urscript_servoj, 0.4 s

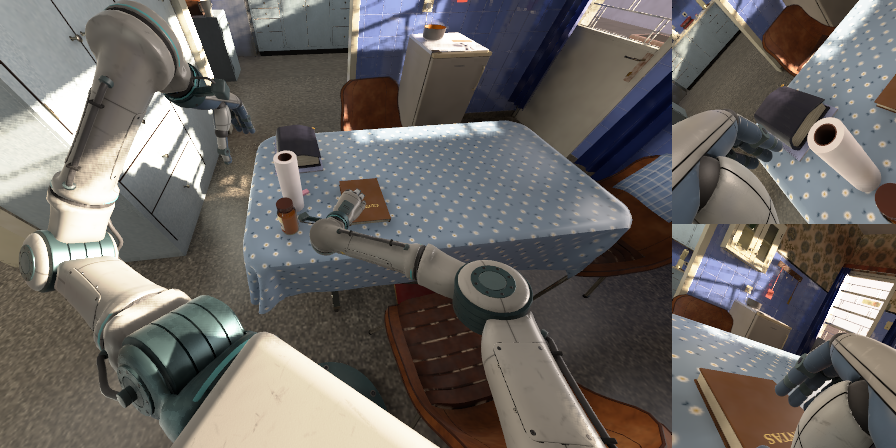R joints 83 -16 70 71 -15 93 -86, 574 254 824, 58 21 -79, 82 -12 57, 45, tips 15 18 122, 21 78 123, 4 78 123, -12 79 119, -28 80 107. L joints 148 100 77 118 -55 -129 78, 401 445 1086, 0 0 -100, -94 -34 0, 93, tips 15 10 122, 21 -103 119, 4 -105 123, -13 -106 119, -28 -102 98. Torso joints 715. Camera 116 37 1364, 54 30 -79, 49 -87 0
servoj([1.4507, -0.2724, 1.2157, 1.2442, -0.2546, 1.6216, -1.5037]) # right
rq_move(131) # right
set_thumb([0.015, 0.018, 0.122]) # right
set_index([0.021, 0.078, 0.123]) # right
set_middle([0.004, 0.078, 0.123]) # right
set_ring([-0.012, 0.079, 0.119]) # right
set_little([-0.028, 0.080, 0.107]) # right
servoj([2.5758, 1.7509, 1.3369, 2.0540, -0.9539, -2.2485, 1.3579]) # left
rq_move(0) # left
set_thumb([0.015, 0.010, 0.122]) # left
set_index([0.021, -0.103, 0.119]) # left
set_middle([0.004, -0.105, 0.123]) # left
set_ring([-0.013, -0.106, 0.119]) # left
set_little([-0.028, -0.102, 0.098]) # left
set_torso([0.715])

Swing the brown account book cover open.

servoj([1.4320, -0.2911, 1.2072, 1.2089, -0.2561, 1.6053, -1.4938]) # right
rq_move(130) # right
set_thumb([0.015, 0.017, 0.121]) # right
servoj([2.5761, 1.7519, 1.3363, 2.0545, -0.9549, -2.2473, 1.3569]) # left
